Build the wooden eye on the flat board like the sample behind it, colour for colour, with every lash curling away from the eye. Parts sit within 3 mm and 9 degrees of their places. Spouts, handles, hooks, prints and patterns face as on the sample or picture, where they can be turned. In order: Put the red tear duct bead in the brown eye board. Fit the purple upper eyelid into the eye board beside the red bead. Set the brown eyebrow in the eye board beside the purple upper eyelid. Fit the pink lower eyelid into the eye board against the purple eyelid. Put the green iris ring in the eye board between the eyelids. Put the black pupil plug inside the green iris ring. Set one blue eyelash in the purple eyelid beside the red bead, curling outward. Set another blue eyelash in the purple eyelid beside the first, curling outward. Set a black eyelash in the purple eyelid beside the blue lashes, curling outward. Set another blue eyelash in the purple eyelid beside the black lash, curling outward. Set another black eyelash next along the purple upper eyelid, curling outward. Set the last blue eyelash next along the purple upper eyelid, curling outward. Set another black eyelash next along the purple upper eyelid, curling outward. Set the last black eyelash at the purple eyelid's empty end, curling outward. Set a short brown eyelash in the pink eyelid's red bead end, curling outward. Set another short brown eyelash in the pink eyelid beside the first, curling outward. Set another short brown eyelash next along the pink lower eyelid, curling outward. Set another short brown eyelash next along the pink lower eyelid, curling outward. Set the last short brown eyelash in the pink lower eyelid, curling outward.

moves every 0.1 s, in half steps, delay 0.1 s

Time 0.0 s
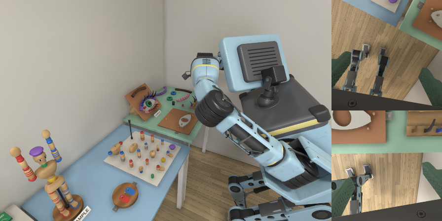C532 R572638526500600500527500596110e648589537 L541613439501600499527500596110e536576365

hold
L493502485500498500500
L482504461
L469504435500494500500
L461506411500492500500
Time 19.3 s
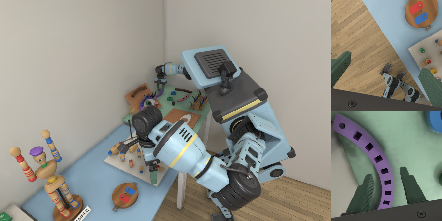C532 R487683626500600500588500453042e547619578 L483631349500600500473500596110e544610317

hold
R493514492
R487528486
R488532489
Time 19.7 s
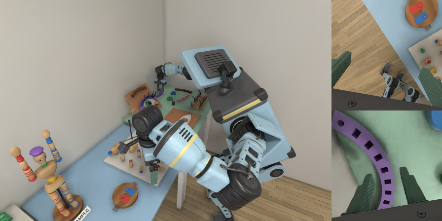C532 R486686624500600500588500453042e547620578 L483631349500600500473500596110e544610317

R492530493
R496520495
R498510499
R500504500
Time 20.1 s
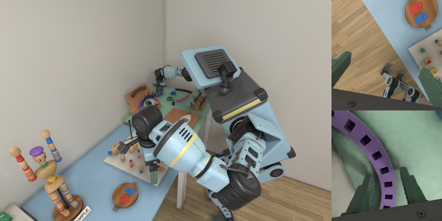C532 R485690623500600500588500453042e545622577 L483631349500600500473500596110e544610317

hold
hold
hold
R500500500501498498460
R500500500501498498460
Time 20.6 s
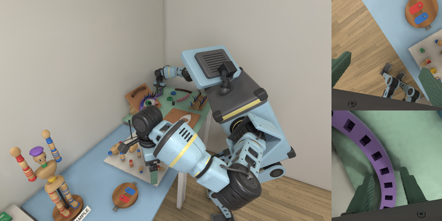C532 R485690623500600500588500453037e545623577 L483631349500600500473500596110e544610317

R500500500500500500463
hold
hold
hold
R500484500
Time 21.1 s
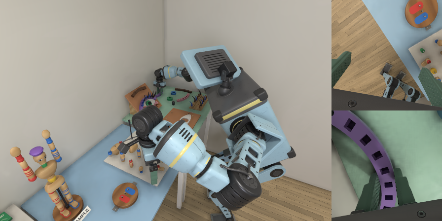C532 R485690623500600500589500453024e545623577 L483631349500600500473500596110e544610317

R500458500
R500424500
R501394498
R501382498
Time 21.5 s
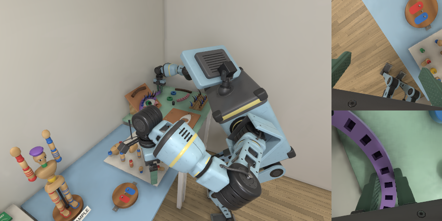C532 R485678623500600500588500453024e546615577 L483631349500600500473500596110e544610317

R502384497
R504406489500492500500
R508436474500478500500
R514458464500470500500
